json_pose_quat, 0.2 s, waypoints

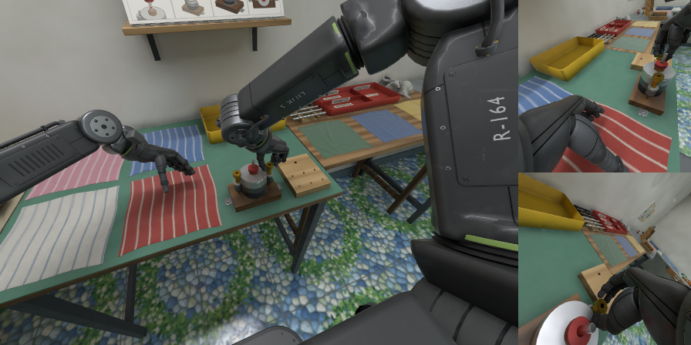R 486 -187 109, 0 0 -100, 36 -93 0, 23, tips 12 22 104, 20 58 106, 5 58 105, -8 35 52, -18 33 46. L 536 51 84, -52 -23 -83, -72 63 28, 81, tips 13 10 103, 18 -89 104, 3 -90 105, -11 -90 102, -24 -88 86. Base. Head -20 45. Camera 131 -27 467, 66 -24 -71, -34 -94 0
{"right": {"position": [0.486, -0.187, 0.109], "rotation": [0.001, -0.983, -0.184, -0.001], "gripper": 0.023, "thumb": [0.012, 0.022, 0.104], "index": [0.020, 0.058, 0.106], "middle": [0.005, 0.058, 0.105], "ring": [-0.008, 0.035, 0.052], "little": [-0.018, 0.033, 0.046]}, "left": {"position": [0.536, 0.051, 0.084], "rotation": [0.295, 0.427, -0.854, -0.014], "gripper": 0.081, "thumb": [0.013, 0.010, 0.103], "index": [0.018, -0.089, 0.104], "middle": [0.003, -0.090, 0.105], "ring": [-0.011, -0.090, 0.102], "little": [-0.024, -0.088, 0.086]}, "base": [0.000, 0.000, 0.000], "head": [-0.350, 0.784]}

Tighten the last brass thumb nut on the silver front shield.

{"right": {"position": [0.486, -0.186, 0.108], "rotation": [0.001, -0.935, -0.356, 0.000], "gripper": 0.024, "middle": [0.006, 0.058, 0.105], "ring": [-0.008, 0.035, 0.054], "little": [-0.018, 0.033, 0.048]}, "head": [-0.349, 0.783]}
